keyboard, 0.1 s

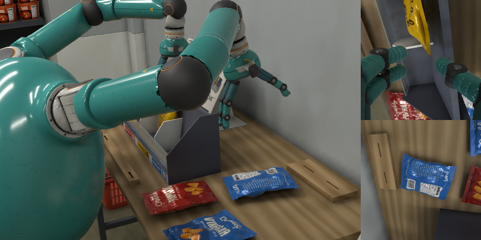R 151 414 1104, 28 96 4, -90 27 -33, 126, tips 0 -86 139, 12 85 140, -12 86 140. L -50 453 1485, -8 100 5, 99 7 12, 30, tips 0 24 145, 12 -23 147, -12 -23 147. Base. Camera 672, -2 36 93, 100 7 0

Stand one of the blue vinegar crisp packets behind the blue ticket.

L> x1 B -8 11 -3.2
